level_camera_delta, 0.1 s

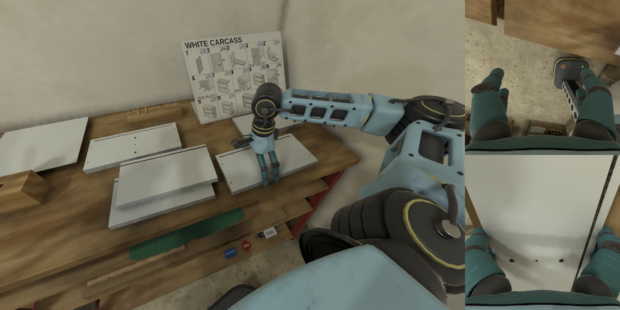R 82 431 376, 0 100 0, -39 0 92, 112, tips 19 -84 120, 19 85 120, -19 85 120, -19 -84 120. L -528 201 -7, 0 100 0, 82 0 57, 112, tips 19 66 131, 19 -66 131, -19 -66 131, -19 66 131. Base. Head -35 46. Camera 438, 0 72 69, 100 0 0

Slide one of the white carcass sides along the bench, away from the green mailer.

R485502489500502500500t500504503i500493504m500493504r500506504 L500500500 B500500500
